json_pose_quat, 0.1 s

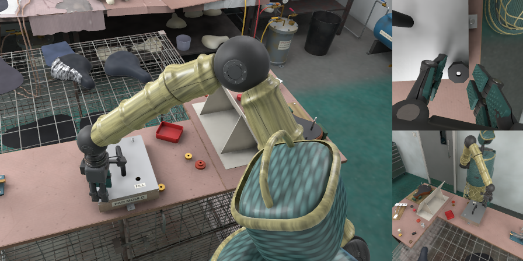R 616 198 958, 0 1 -100, -87 49 0, 46. Base. Camera -99 324 1906, 61 -39 -69, -48 -87 7
{"arm": {"position": [0.616, 0.198, 0.958], "rotation": [0.004, -0.506, 0.862, 0.002], "gripper": 0.046}, "base": [0.000, 0.000, 0.000]}

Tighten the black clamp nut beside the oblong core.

{"arm": {"position": [0.616, 0.199, 0.957], "rotation": [0.003, -0.517, 0.856, 0.002]}}
